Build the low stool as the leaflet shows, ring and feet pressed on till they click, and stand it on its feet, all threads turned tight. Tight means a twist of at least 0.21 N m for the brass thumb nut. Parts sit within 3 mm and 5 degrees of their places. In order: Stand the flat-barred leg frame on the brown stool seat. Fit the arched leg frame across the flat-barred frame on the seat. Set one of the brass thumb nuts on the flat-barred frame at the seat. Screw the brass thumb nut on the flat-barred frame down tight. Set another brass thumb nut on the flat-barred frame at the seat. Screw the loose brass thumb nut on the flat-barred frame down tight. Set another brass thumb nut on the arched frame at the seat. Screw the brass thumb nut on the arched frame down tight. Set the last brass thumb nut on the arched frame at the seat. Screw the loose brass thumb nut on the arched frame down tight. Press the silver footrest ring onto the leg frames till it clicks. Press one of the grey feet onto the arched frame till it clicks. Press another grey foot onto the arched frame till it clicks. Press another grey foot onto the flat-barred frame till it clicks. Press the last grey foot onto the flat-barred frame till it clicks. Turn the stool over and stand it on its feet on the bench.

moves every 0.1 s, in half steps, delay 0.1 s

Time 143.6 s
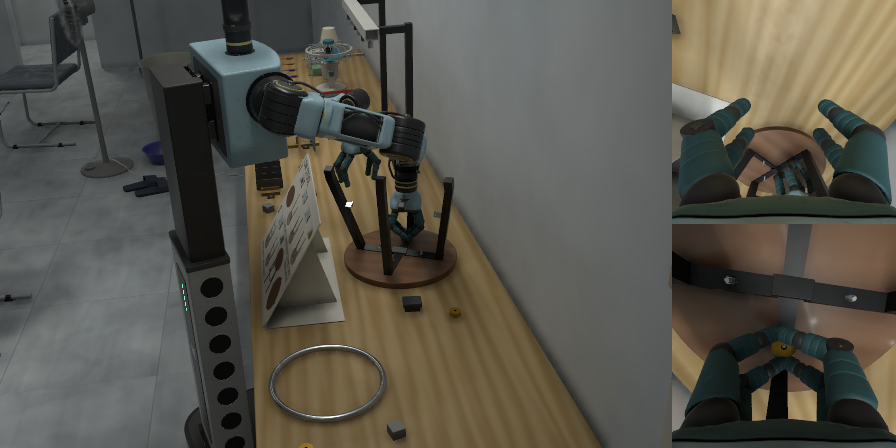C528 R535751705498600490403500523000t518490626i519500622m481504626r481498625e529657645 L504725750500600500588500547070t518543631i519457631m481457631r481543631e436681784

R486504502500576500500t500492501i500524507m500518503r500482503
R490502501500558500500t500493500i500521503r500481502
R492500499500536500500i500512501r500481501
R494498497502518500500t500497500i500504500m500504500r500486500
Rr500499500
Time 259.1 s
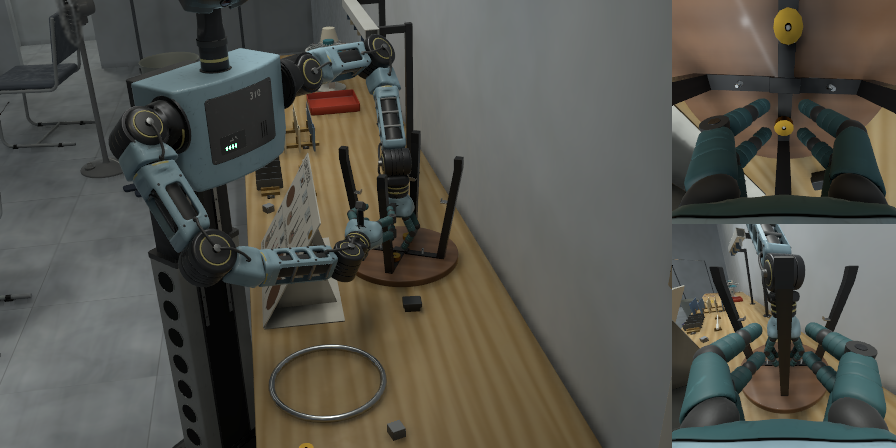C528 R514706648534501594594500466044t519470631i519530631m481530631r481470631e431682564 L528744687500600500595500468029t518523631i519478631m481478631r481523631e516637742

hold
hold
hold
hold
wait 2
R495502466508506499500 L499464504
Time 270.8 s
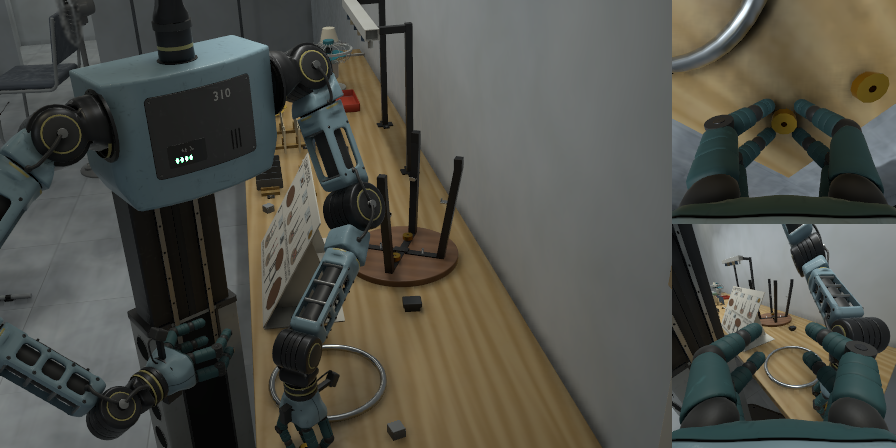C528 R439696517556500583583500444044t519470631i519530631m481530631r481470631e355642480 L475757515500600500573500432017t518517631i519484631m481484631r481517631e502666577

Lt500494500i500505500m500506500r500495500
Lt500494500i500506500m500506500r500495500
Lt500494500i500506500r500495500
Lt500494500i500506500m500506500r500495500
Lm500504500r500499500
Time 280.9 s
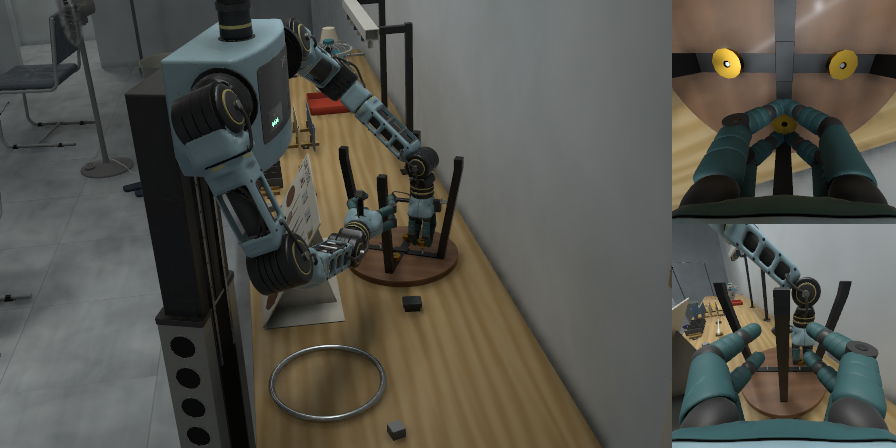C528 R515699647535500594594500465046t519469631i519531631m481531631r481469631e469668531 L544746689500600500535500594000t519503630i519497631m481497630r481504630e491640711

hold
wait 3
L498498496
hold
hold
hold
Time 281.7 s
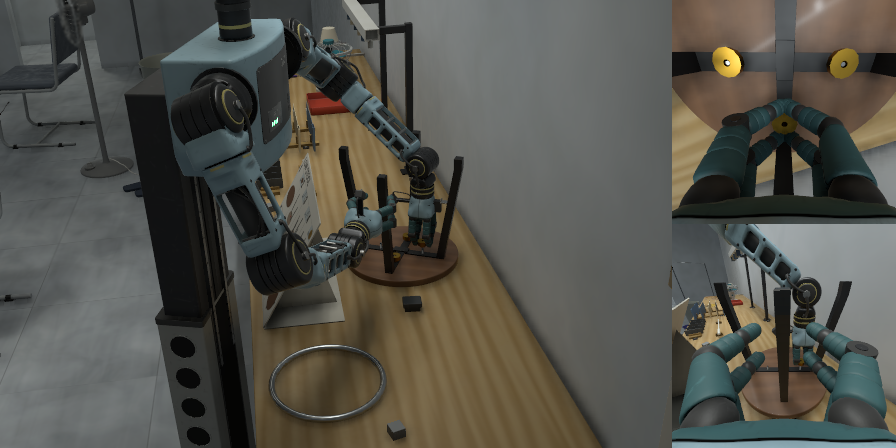C528 R515699647535500594594500465046t519469631i519531631m481531631r481469631e469668531 L545746688500600500535500594000t519503630i519497631m481497630r481504630e491641711

L496502497
L496506497
L496510497e508504494
L498512496
L499512498
L499512498
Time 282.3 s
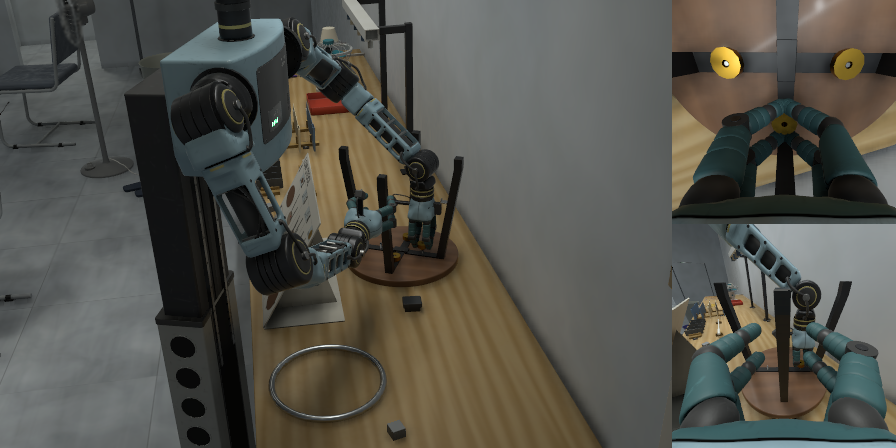C528 R515699647535500594594500465046t519469631i519531631m481531631r481469631e469668531 L544748688500600500535500594000t519503630i519497630m481497630r481504630e492641710

L498496501t499494497i500512494m500511494r500490495
Lt499493497m500512494r500489495
hold
L496494497m500511495
Lt499495497i500510495m500509495r500491495
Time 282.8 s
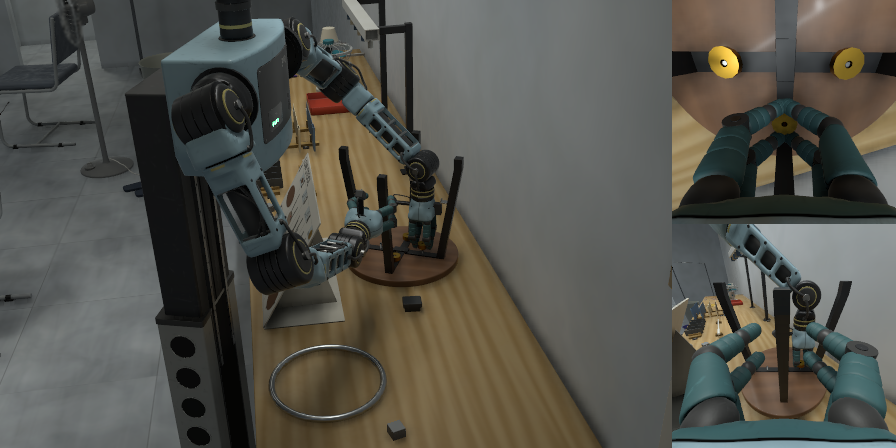C528 R515699648535500594594500465046t519469631i519531631m481531631r481469631e469668531 L545748688500600500535500594000t519502630i519497630m481498630r481504630e492641710

Lt499495498i500509496m500508496r500492496
hold
L490494503t499494497i500511495m500510495r500490495
L479484508t499495498i500509496m500508496r500492496
L466476512t499496498i500508496m500507497
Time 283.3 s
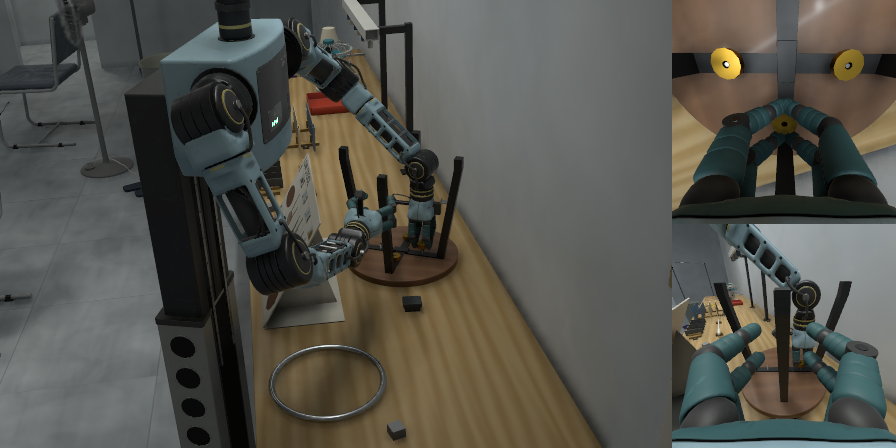C528 R515699647535500594594500465046t519469631i519531631m481531631r481469631e469668531 L544747688500600500535500594000t519502630i519497631m481498630r481504630e492641711

L461472515
L463478511r500493497
hold
Lr500492497
L496496500
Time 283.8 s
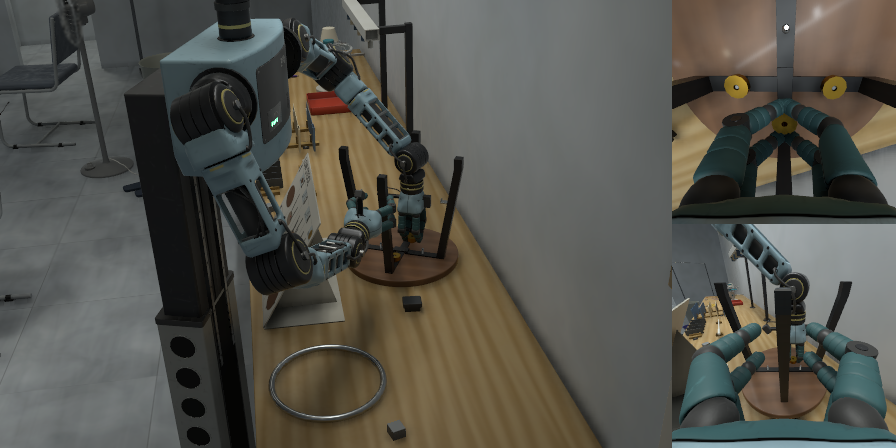C528 R514699647535500594594500465046t519469631i519531631m481531631r481469631e469668531 L538744691500600500535500594000t519503630i519497631m481498631r481504630e489635715

hold
Lm500507497r500493497
Li500507497
Lm500506497
L499498498
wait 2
Lt499497499r500494497
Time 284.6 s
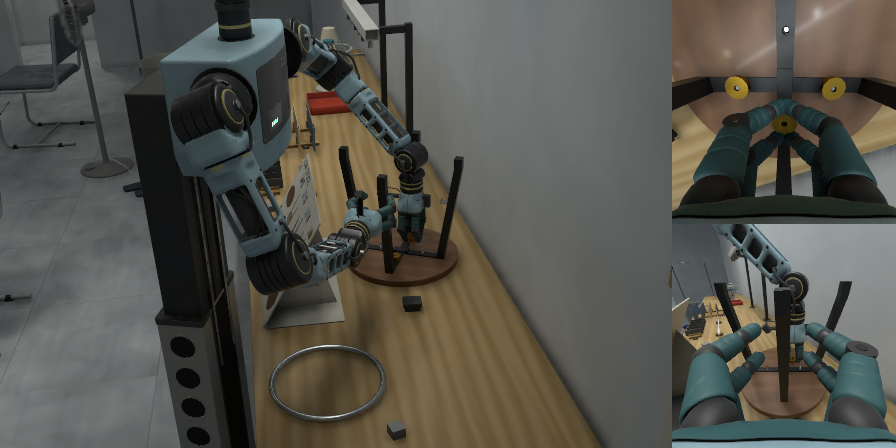C528 R515699647535500594594500465046t519469631i519531631m481531631r481469631e469668531 L538743691500600500535500594000t519503630i519497631m481497631r481504631e489635716

L501498497
L513504494
L526508489i500505497m500505497
L535512485
L535512485
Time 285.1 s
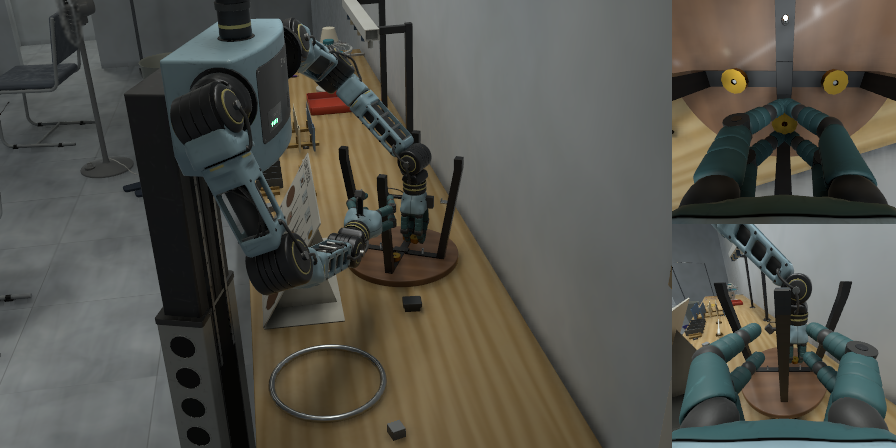C528 R515699647535500594594500465046t519469631i519531631m481531631r481469631e469668531 L541744690500600500535500594000t519503631i519497631m481497631r481504631e490636714

L525508488
Li500507497m500507497r500493497
hold
L499498498
hold
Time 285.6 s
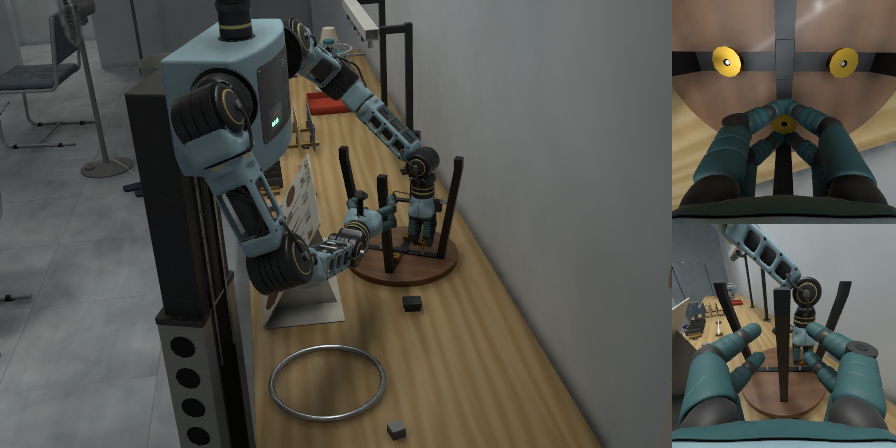C528 R515699647535500594594500465046t519469631i519531631m481531631r481469631e469668531 L545746689500600500535500594000t519503631i519497631m481497631r481504631e492640711

hold
L499500498i500506497m500505497r500494497
L499504498
L499506498
L498510496
L496512497t499496498i500507497m500507497r500493497
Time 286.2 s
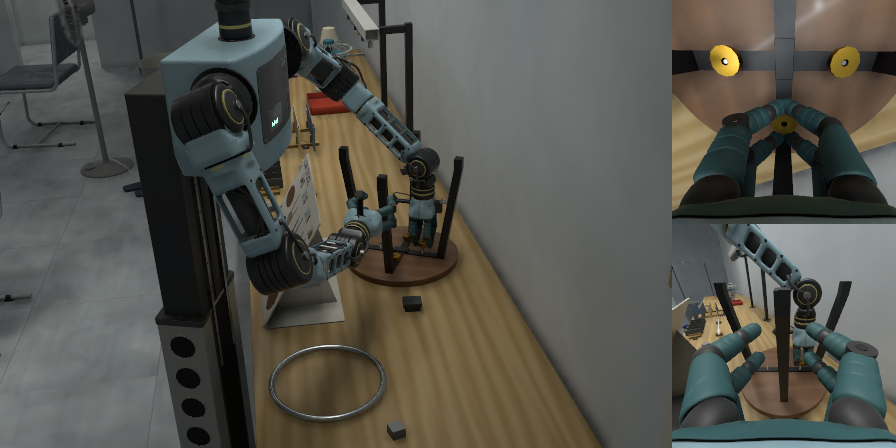C528 R515699647535500594594500465046t519469631i519531631m481531631r481469631e469668531 L545747689500600500535500594000t519503631i519497631m481497630r481504630e492641711

L497514499
L497498499m500508497
Li500508496r500492497
Lm500508496
Lm500507497r500493497
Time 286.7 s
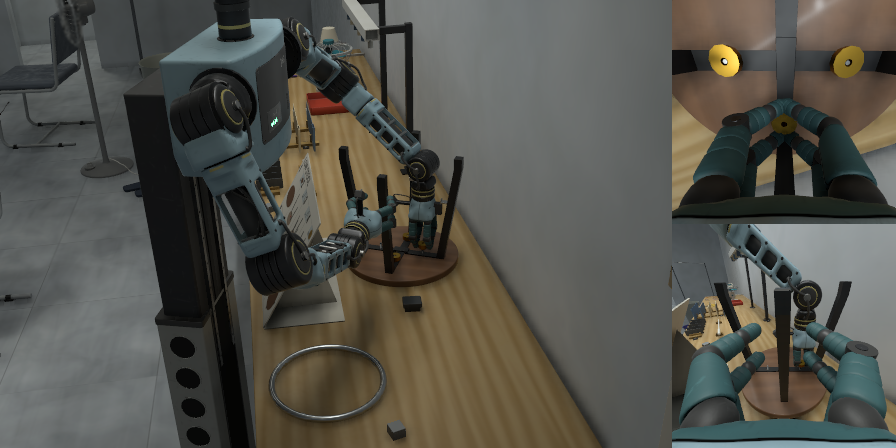C528 R515699647535500594594500465046t519469631i519531631m481531631r481469631e469668531 L545748688500600500535500594000t519502630i519497631m481497631r481504631e492641710

Lt499497498i500507497m500506497r500494497
hold
Lm500507497r500493497
L490494503t499495497i500509495m500509495r500491495
L477486507t499494498i500510495m500510495r500490495
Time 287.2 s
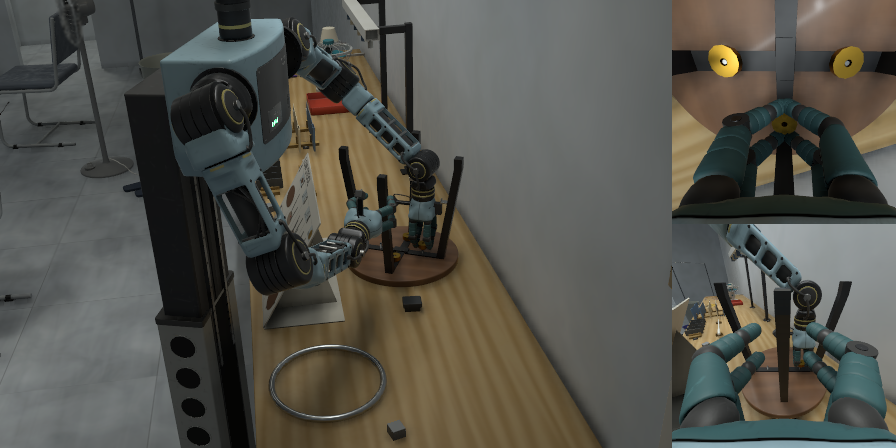C528 R515699647535500594594500465046t519469631i519531631m481531631r481469631e469668531 L545748688500600500535500594000t519503630i519497631m481497631r481504631e492641710

L466478512t499494497i500511494m500511494r500489494
L460474513t499493497i500512494m500511494r500489494
L463476511t499495498i500509496m500509496r500491496
Lt499494497i500510495m500510495r500491495
Lm500509496r500491496
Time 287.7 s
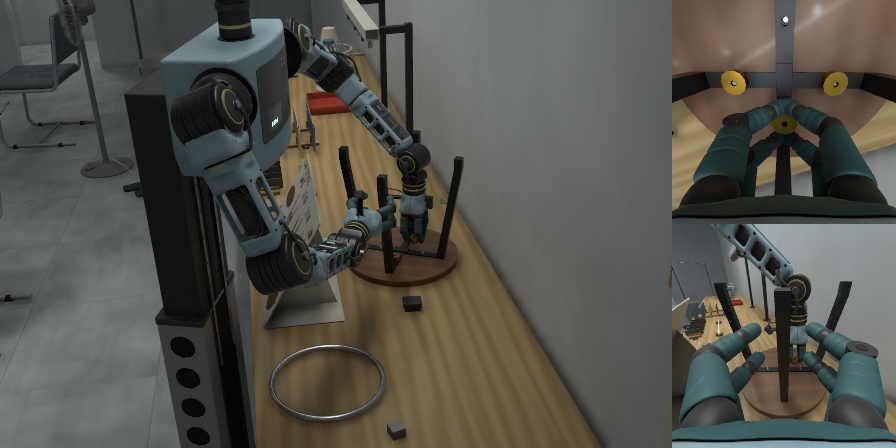C528 R515699647535500594594500465046t519469631i519531631m481531631r481469631e469668531 L539744691500600500535500594000t519503630i519497631m481497630r481503630e489636715

Lt499495498i500509496m500508496r500492496
Lt499496498i500508496m500507496
Lr500493496
Lr500493497
Lt499495498i500509496m500508496r500492496
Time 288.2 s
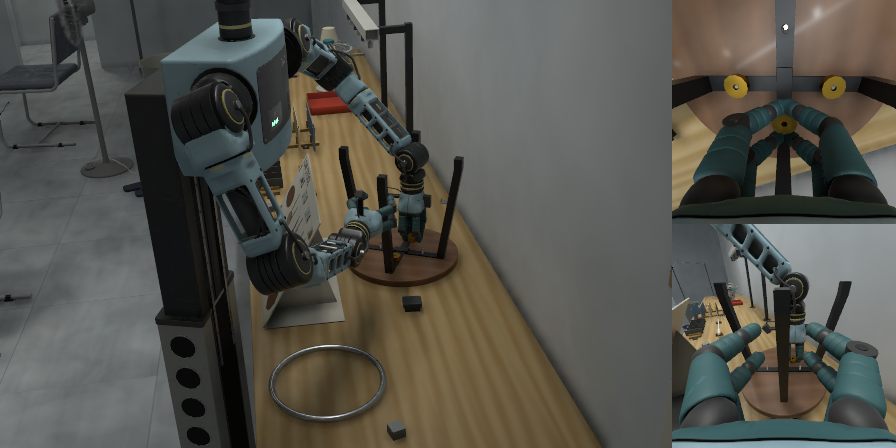C528 R515699647535500594594500465046t519469631i519531631m481531631r481469631e469668531 L538744691500600500535500594000t519503630i519497631m481497630r481504630e489635715

Li500510495m500509495r500491495
Lt499494497
Lt499495498i500509496m500508496r500492496
Li500509495m500509496r500491496
L501500497t499494497i500510495
